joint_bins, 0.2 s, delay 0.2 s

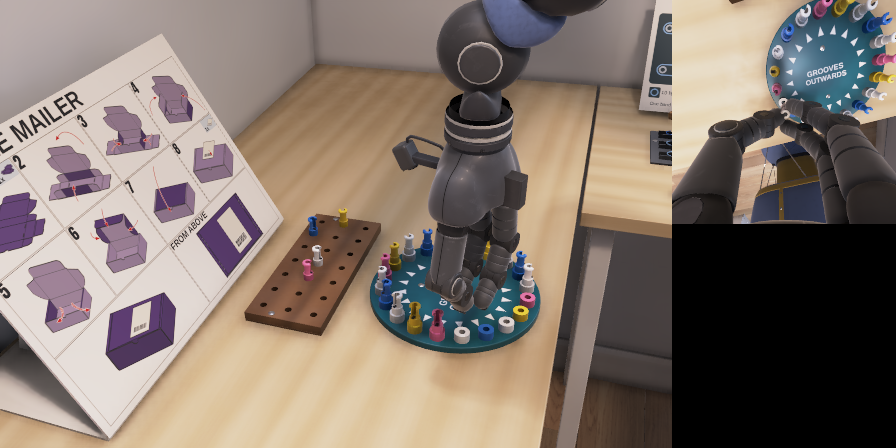R joints 146 21 -125 123 -55 37 -65, 583 -56 78, 1 -4 -100, -31 -95 4, 0, tips 0 -10 176, 15 11 178, -15 5 176. Torso joints 312. Base. Camera 477 541 538, 33 -78 -53, -93 -36 -5

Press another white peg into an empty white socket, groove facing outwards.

127 127 128 129 128 125 127 0 128 125 130 128 130 129 128 129 129 128 128 128 128
